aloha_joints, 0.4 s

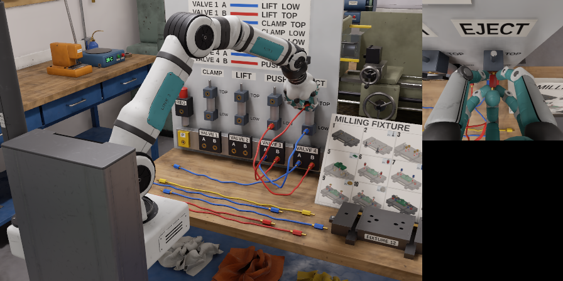R joints 18 32 80 21 32 111, 795 -190 286, 62 0 -78, -63 -59 -50, 25, tips 0 -25 147, 23 -7 147, 2 15 145, 12 -17 93, -14 2 145. Torso joints 716. Base. Camera -719 -664 799, 81 45 -38, 47 -88 -3
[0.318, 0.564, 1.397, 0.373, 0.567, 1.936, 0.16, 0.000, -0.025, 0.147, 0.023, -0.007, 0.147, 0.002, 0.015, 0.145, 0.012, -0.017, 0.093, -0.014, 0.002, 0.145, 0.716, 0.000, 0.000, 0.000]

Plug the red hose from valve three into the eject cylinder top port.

[0.318, 0.577, 1.381, 0.382, 0.561, 1.930, 0.06, 0.000, -0.025, 0.147, 0.022, -0.007, 0.147, -0.002, 0.000, 0.137, 0.012, -0.017, 0.094, 0.000, 0.002, 0.138, 0.716, 0.000, 0.000, 0.000]
